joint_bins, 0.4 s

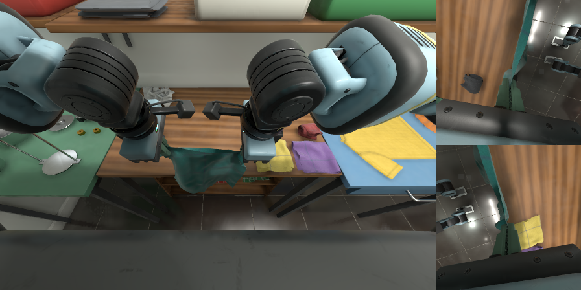R joints 125 28 -84 127 88 -93 9, 397 -67 970, 21 3 -98, 98 -1 21, 2. L joints 141 40 -99 133 93 -81 3, 396 131 972, 20 -4 -98, -98 -2 -20, 2. Torso joints 380. Base. Head 0 54. Camera 197 0 1272, 58 0 -81, 0 -100 0

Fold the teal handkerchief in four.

117 129 111 128 107 140 128 0 115 126 113 129 102 138 134 0 128 128 128 128 128 128
